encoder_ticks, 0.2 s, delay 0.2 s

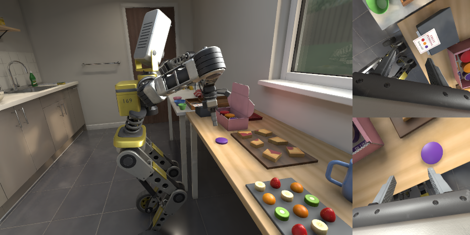R joints 123 43 -120 129 -85 72 -86, 361 -162 87, 16 -5 -99, -25 -97 1, 70. L joints 118 61 -91 123 -65 102 -66, 330 229 202, 0 0 -100, 76 -65 0, 66. Torso joints 312. Base. Camera 59 -967 405, 12 94 -33, 99 -15 -5
3452,2540,678,3516,1085,2865,1075,70,3394,2743,1012,3445,1306,3212,1297,66,312,0,0,2048

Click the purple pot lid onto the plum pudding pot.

3490,2643,616,3552,1040,2918,1291,70,3392,2744,1010,3446,1303,3211,1296,66,313,0,0,2048
